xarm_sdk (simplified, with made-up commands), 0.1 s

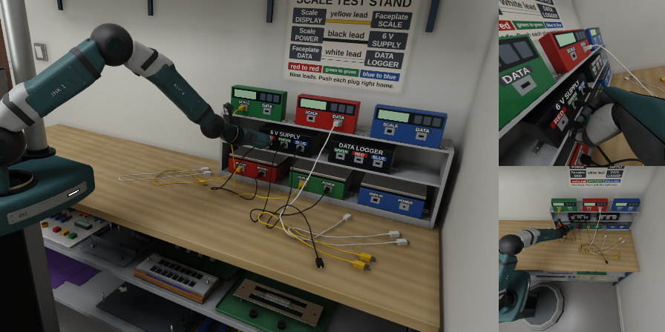R 431 659 187, -14 87 -48, 99 12 -8, 5, tips 16 32 124, 16 59 125, 7 44 63. Base. Camera 898 -455 584, -39 84 -37, 90 44 5
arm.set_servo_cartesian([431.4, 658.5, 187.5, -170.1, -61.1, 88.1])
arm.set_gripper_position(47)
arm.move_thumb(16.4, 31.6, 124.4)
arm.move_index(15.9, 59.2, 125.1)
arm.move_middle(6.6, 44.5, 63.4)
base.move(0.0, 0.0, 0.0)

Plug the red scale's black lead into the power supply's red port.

arm.set_servo_cartesian([431.7, 658.0, 187.3, -170.1, -61.1, 88.1])
arm.set_gripper_position(0)
arm.move_thumb(17.4, 37.7, 122.3)
arm.move_index(16.8, 53.0, 123.2)
arm.move_middle(6.5, 45.0, 62.9)
